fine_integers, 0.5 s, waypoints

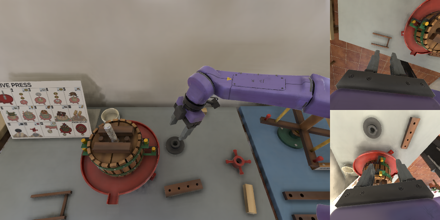R 426 -48 257, -14 29 -95, -89 -45 -1, 60. L 270 461 362, 0 0 -100, 17 -98 0, 32. Base. Head 0 52. Camera 126 0 755, 62 0 -79, 0 -100 0
42642,-4775,25727,-24982,15353,4071,6026,27029,46071,36229,-31275,-2756,-67,3214,0,0,0,13,9066

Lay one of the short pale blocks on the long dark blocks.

37714,-23375,21822,-29381,9411,2270,6026,27010,46066,36242,-31263,-2754,-71,3214,4,1,1,22,9040
